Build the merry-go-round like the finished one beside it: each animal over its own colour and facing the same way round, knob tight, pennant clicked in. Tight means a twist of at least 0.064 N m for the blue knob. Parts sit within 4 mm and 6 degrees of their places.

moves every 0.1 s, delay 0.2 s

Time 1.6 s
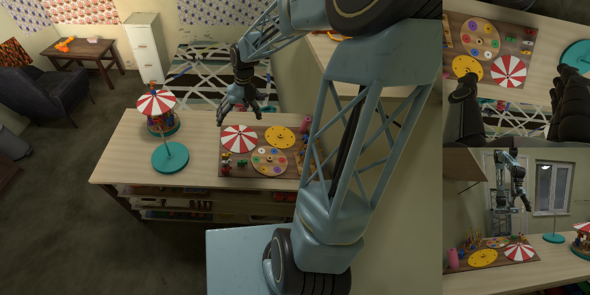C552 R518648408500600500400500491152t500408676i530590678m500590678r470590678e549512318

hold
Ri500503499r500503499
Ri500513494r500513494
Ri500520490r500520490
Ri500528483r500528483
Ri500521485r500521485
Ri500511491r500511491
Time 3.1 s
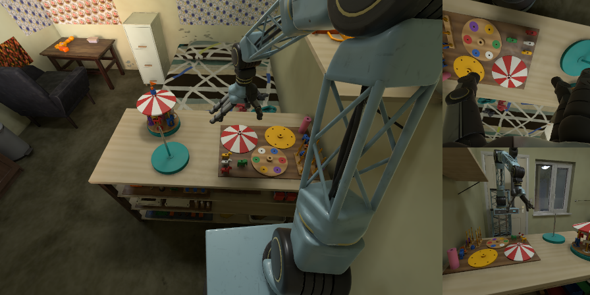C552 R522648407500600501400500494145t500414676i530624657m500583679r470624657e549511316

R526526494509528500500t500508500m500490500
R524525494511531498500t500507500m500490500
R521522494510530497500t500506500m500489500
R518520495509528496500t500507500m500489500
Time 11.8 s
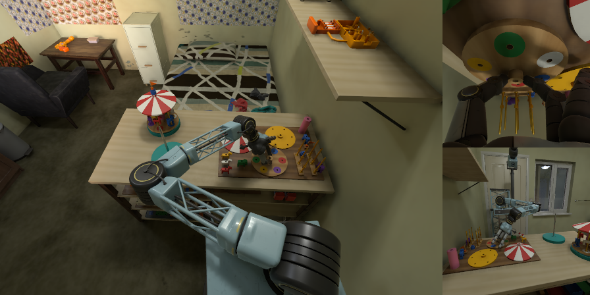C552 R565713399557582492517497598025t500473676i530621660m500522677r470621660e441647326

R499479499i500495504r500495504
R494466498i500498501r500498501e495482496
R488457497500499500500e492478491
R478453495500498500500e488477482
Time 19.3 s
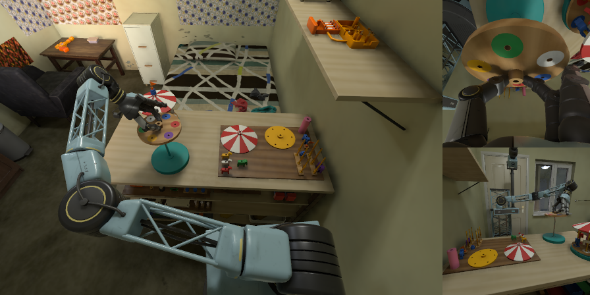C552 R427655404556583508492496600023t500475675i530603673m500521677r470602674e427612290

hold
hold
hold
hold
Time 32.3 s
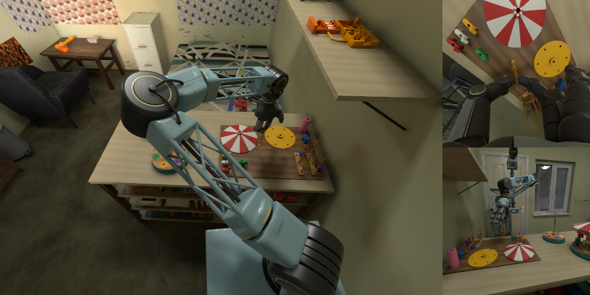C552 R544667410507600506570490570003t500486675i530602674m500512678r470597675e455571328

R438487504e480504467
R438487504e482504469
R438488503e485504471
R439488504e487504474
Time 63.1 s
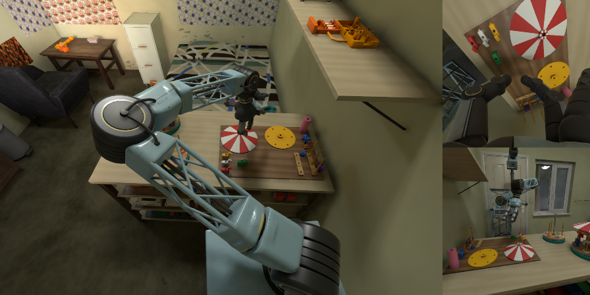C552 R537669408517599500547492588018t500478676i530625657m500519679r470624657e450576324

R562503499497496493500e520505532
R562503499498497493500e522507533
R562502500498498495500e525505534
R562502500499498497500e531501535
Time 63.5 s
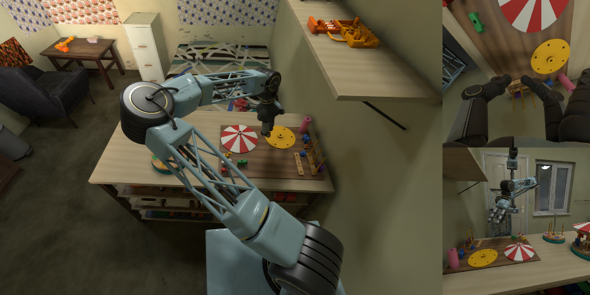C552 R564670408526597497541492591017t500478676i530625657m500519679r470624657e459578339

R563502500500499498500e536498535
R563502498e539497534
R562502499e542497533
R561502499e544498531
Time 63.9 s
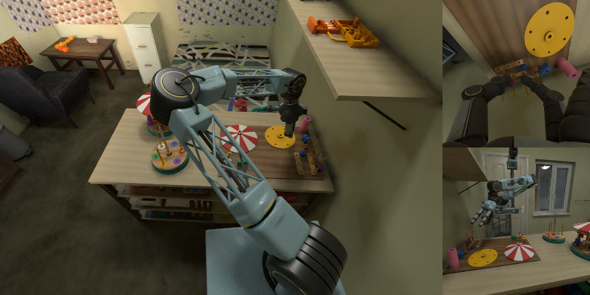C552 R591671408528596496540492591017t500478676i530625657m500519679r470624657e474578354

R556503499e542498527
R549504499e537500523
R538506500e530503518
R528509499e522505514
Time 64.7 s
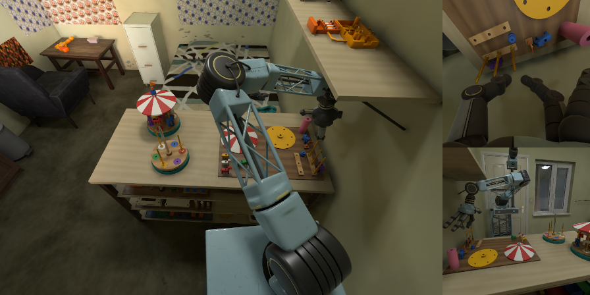C552 R623677408528596497540492591017t500478676i530625657m500519679r470624657e499579371

hold
hold
hold
hold
R500508499
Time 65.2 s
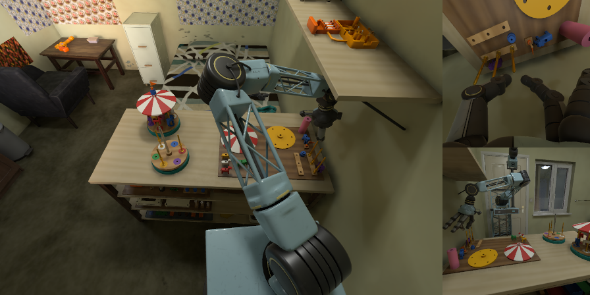C552 R623677408529596497540491591017t500478676i530625657m500519679r470624657e499579371

R500516498
R500520499e500510504
R499518499t500502500m500497499e499512504
R499513499t500505500m500494499e500508503
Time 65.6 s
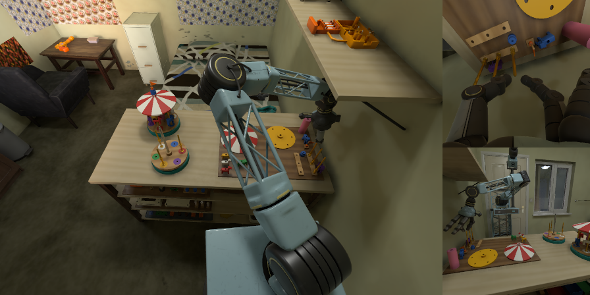C552 R623683407528596497540491591018t500478676i530625657m500519679r470624657e500581372

R500508500m500494500
Rt500505500m500495500
Rt500505500m500495500
Rt500505500m500495500
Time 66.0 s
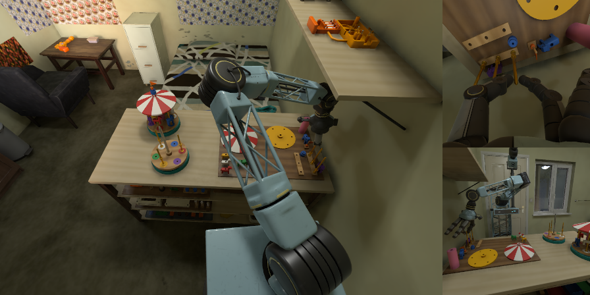C552 R623687407528596497540491591007t500483676i530625657m500514678r470624657e500583373

R500499500t500501500m500497499
R500494500t500504498i500498502m500493496r500497503
R499487500t500507496i500494505m500488494r500493506
R494482499t500508496i500491508m500487494r500493506
R485480499t500508497i500492507m500487495r500492506
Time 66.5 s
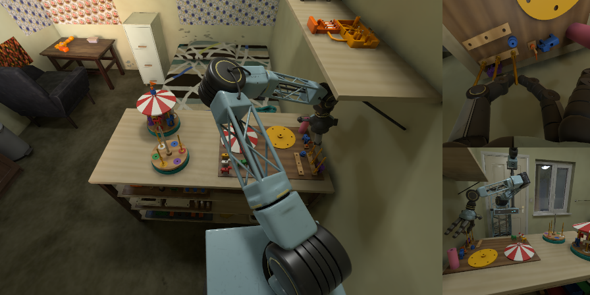C552 R623685407529596497540491591004t500485676i530624658m500512678r470623658e499582372

R468481498i500492506r500492506e470494482
R452482497i500492506r500492506e458496475
R442484497t500508497i500494504r500492505e452495468
R439485497r500492505e452495464
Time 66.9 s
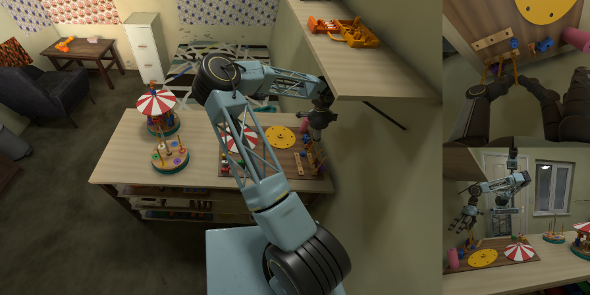C552 R613677406528596497539491591003t500485676i530612668m500511678r470613666e488578365

R438485497r500493504e454497462
R437485497i500497502r500493504e456499460
R437485496i500496503r500494503e459500459
R437486496e462501458
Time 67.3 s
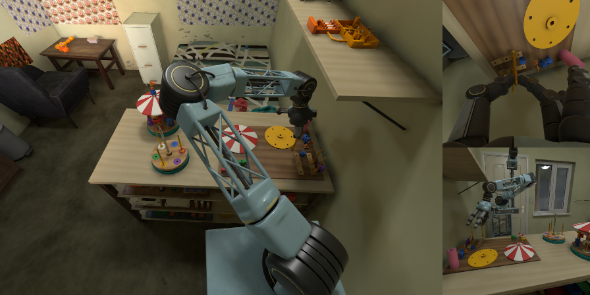C552 R587670405529596497539491591003t500485676i530608670m500511678r470604672e468576348

R437486497i500499500r500496502e465501457
R437485497499499501500i500503498r500496502e469501457
R437485497499498501500e472501457
R437485497499498500500e474501457
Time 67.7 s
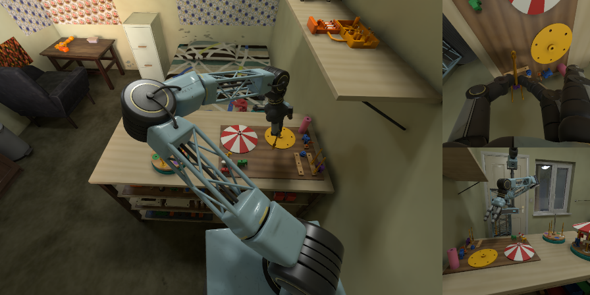C552 R560664403529596497539491591003t500485676i530603673m500511678r470599675e452577329

R437486497499498500500e477502458
R438485497499498501500e481502461
R438486497499498501500e483503462
R438485497500498501500e485503464
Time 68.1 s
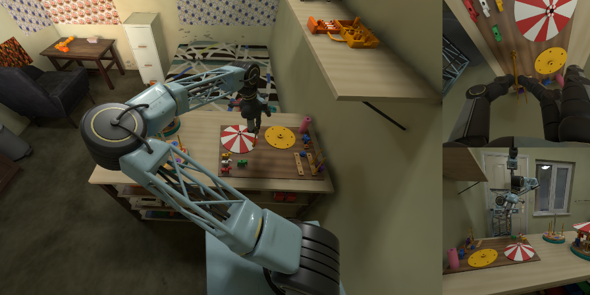C552 R533657401530596498536491593003t500485676i530606672m500511678r470596676e442578310

R437486497500498501500e488503467
R437487497499497501500e490502469
R437488497e492503472
R437488497500498501500e493503475
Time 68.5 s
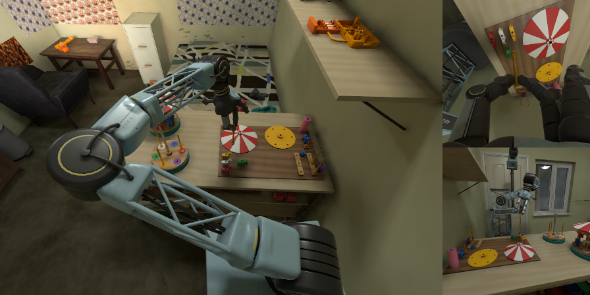C552 R506651399529596499533491594003t500485676i530606671m500511678r470596676e436580295

R437489497500498501500e494504478
R437491498500497501500e495504482
R436494498e495506486
R436495497499498500500e496506489
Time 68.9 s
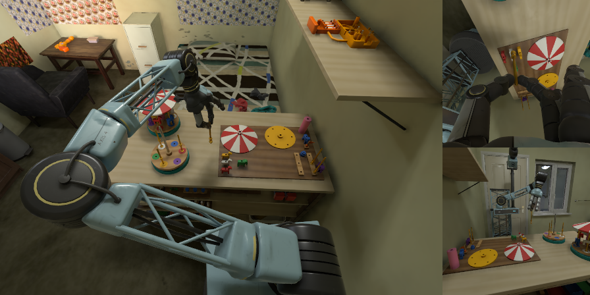C552 R479646398529596500530491595003t500485676i530606671m500511678r470596676e433582284

R436498497499498500500e497506492
R436501497500497501500e497507494
R437505497e496511497
R438510497500498501500e496512500
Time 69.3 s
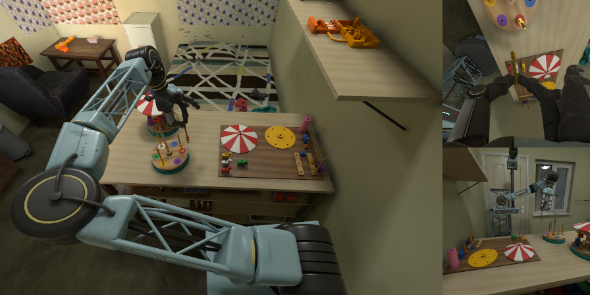C552 R452645396530595500527491596003t500485676i530606671m500511678r470596676e431585280

R443516500e496514506
R450521502500498502500e496516509
R458527504e496519511
R465532505e496520513
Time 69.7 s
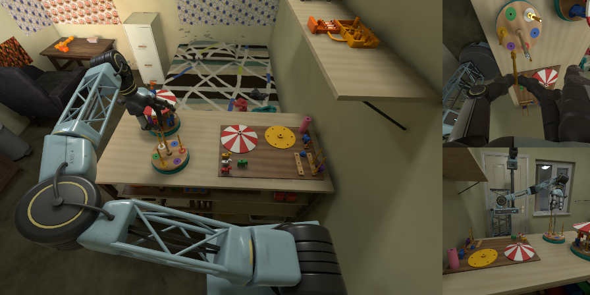C552 R426649395530595502524491597003t500485676i530606671m500511678r470596676e429592281

R473538507e496522514
R482541508500500501500e497522511
R491539506e497520508
R496531504e498514504
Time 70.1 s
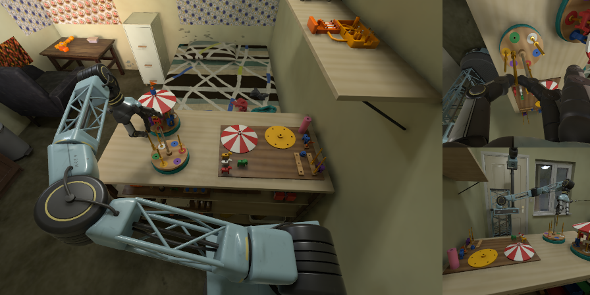C552 R412664396530595502523491597003t500485676i530606671m500511678r470596676e428601286

R499520503e499509501
R501511502e499506501
R501506501
R501503500
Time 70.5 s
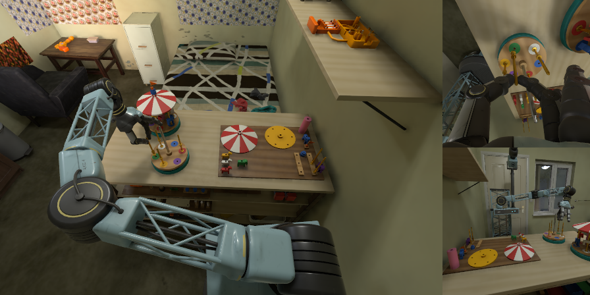C552 R410675398529596502523491597003t500485676i530606671m500511678r470596676e427606288

R500501500
hold
hold
hold
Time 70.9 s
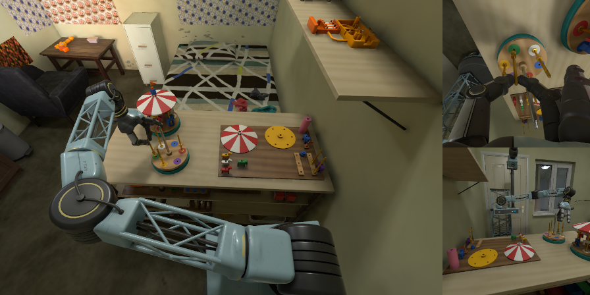C552 R410676398529596502523491597003t500485676i530606671m500511678r470596676e427607287

hold
hold
hold
hold
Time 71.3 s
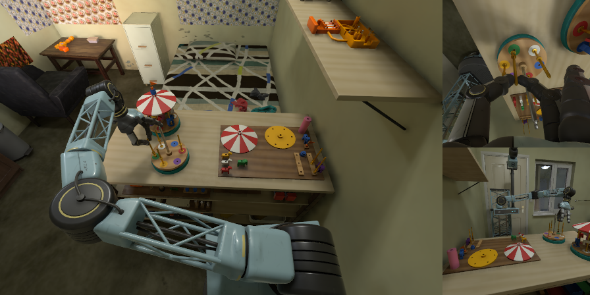C552 R410676398529596502523491597003t500485676i530606671m500511678r470596676e427607287

hold
R501500501
R500501503
R500503503
R500504502
R500505500
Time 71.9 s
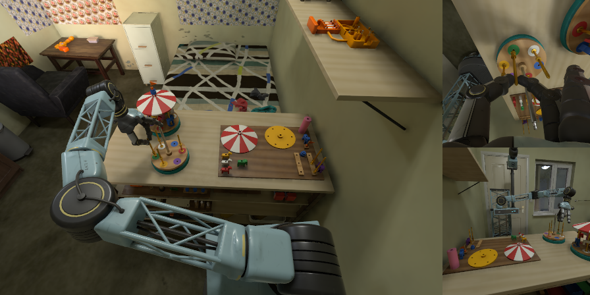C552 R410677399529596502523491597003t500485676i530606671m500511678r470596676e427607288

R500505500
R501504500
R501501500
hold
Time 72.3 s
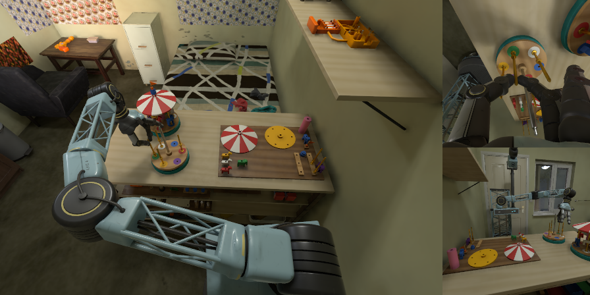C552 R410679399529596502523491597003t500485676i530606671m500511678r470596676e427608289

hold
hold
R500502500
R500505500t500506497i500501499m500491496r500499500
R500505500t500502499m500497499
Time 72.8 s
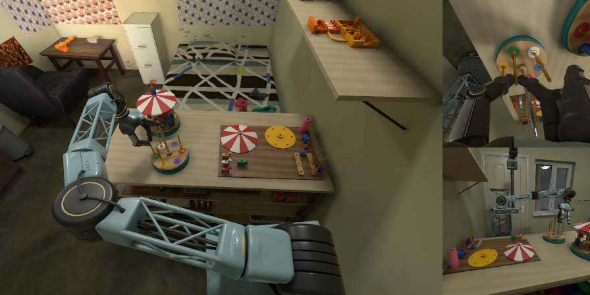C552 R410680399529596502523491597003t500485676i530606671m500511678r470596676e427608289

R501502500500499500500t500499500i500501500m500501500r500501500
Rr500501500
Rt500499500
Rt500499500m500501500
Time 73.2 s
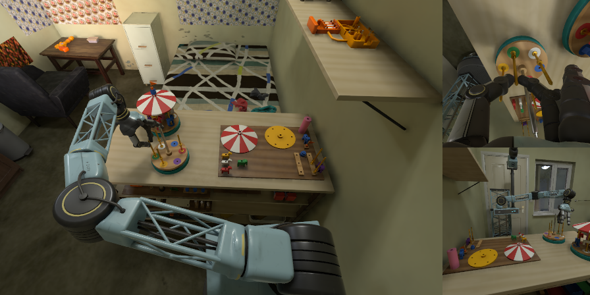C552 R410681399529596502522491597006t500484676i530605672m500513678r470597676e427608288

Rt500497500i500499501m500503500
Rt500494500i500506496m500507500r500509495
Ri500512491m500506500r500516491
Rt500497500i500508494m500504500r500516490
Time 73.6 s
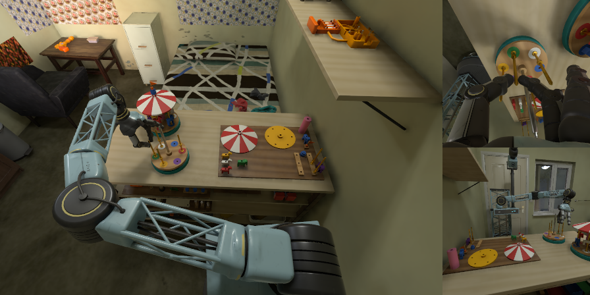C552 R410681399529596502522491597011t500481676i530608671m500516678r470598675e427608288

R500499500i500514489m500501500r500515489
R500490500r500513490
R501479500i500509492r500511492e501492501
R503464501i500505495e503484500
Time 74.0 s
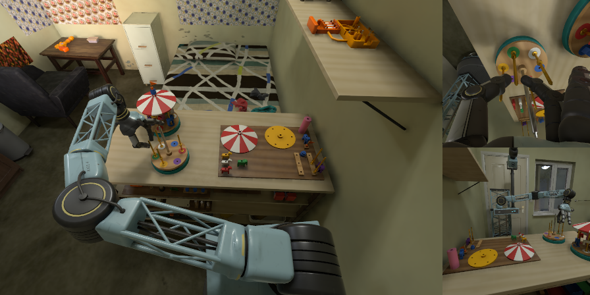C552 R410680399529596502522491597018t500478676i530619662m500520678r470618663e427607288

R507453501i500503497r500502498e504477502
R516449503r500501499e506472501
R526452505r500503497e506474501
R537461507e506477501
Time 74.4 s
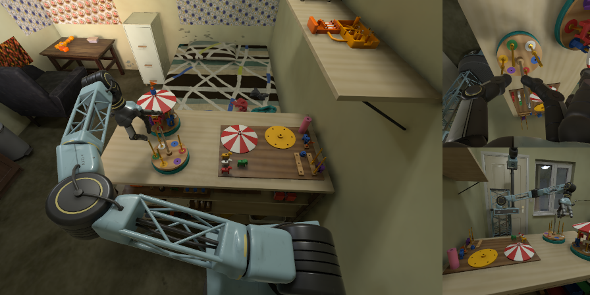C552 R413662400529596502522491597018t500478676i530624657m500520678r470622660e429599288

R546470509e506480500
R556481510e505485502
R561488511e504488504
R564497511500503499500e504492508
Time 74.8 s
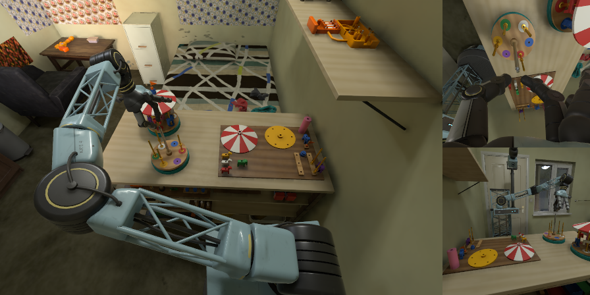C552 R432648403528596502522491597018t500478676i530624657m500520678r470622659e431589288

R565502511500507500500e504496512
R565506512501513501500e505499520
R564509512501519501500e506501526
R564511511501525501500e507505531
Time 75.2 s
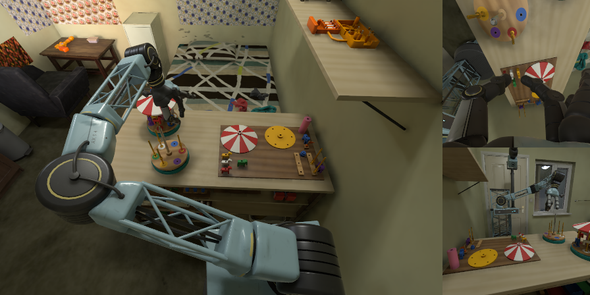C552 R459648408527596499533492594018t500478676i530624657m500520678r470622659e433587294

R565511509501529502500e509506535
R565511507502531503500e511506536
R565511506503532502500e513506538
R565511504503532501500e514506537
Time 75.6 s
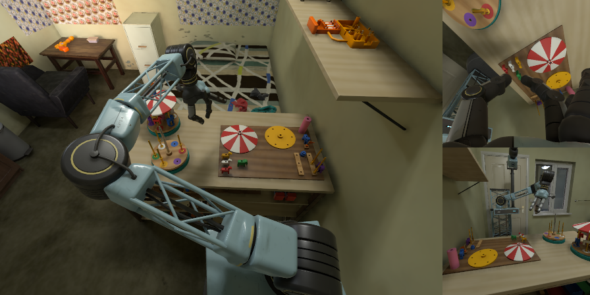C552 R486653412521597491568492573018t500478676i530624657m500520678r470622659e437588308

R565511502503532501500e515508537
R565511499504532501500e516510537
R565511498504532501500e518509537
R565511496504532500500e520509537
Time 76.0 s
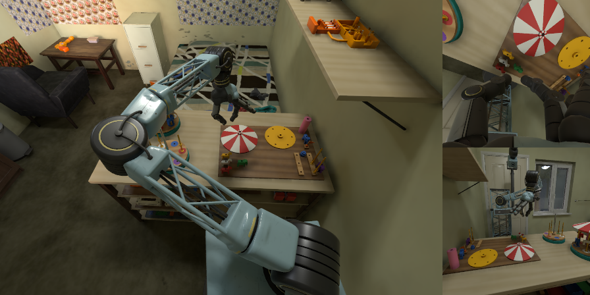C552 R514658413513598487594492533018t500478676i530624657m500520678r470622659e443591324

R566511495503532500500e522509537
R565511493503532499500e524509537
R564511491504532499500e526509536
R564511488504532498500e527511535
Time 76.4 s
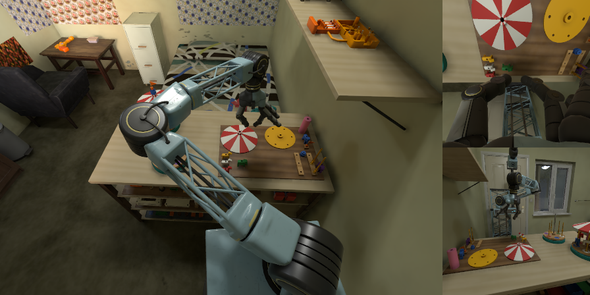C552 R542663411506599487598492485018t500478676i530624657m500520678r470622659e453595341

R563511487503532498500e529513535
R563510486503532497500e531512534
R563509485503532497500e534513534
R563508484503529497500e537511533
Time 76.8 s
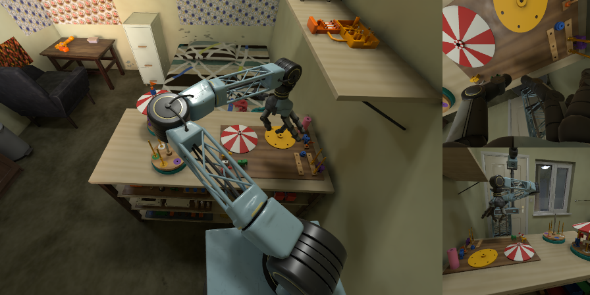C552 R569668406503599490580491440018t500478676i530624657m500520678r470622659e466599356

R563508484502526497500e540510532
R562506484501521497500e544508531
R562504485501515498500e546505529
R558504486501509498500e547505526
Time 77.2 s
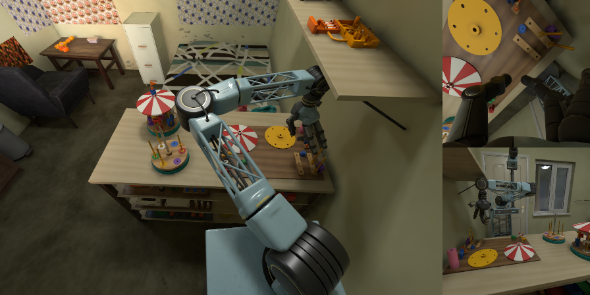C552 R596671400503600492550491414018t500478676i530624657m500520678r470622659e484603371

R553505487500504499500e541503521
R541507489500501499500e535503516
R531510492e525504511
R518510496e515507507
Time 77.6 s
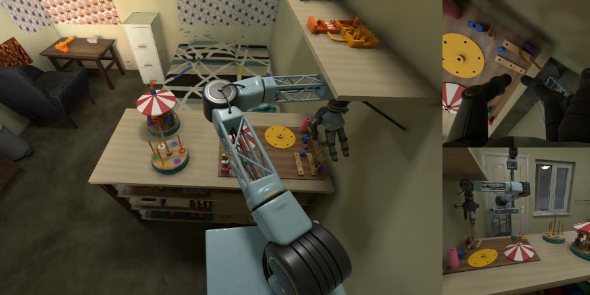C552 R618673395503600492542492410018t500478676i530624657m500520678r470622659e502604380

R507509499e505506503
R502506499
R500503499
R500501500
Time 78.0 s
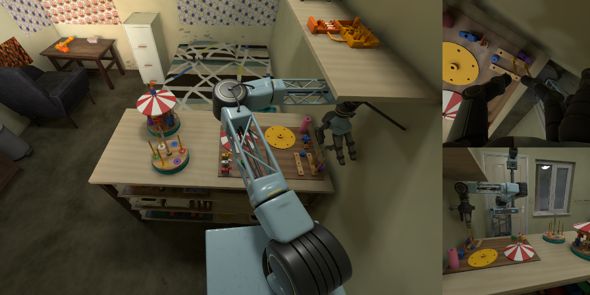C552 R623677394503600492543491410018t500478676i530624657m500520678r470622659e507606382

hold
hold
R499508498
R499516497
R499519498e498511501
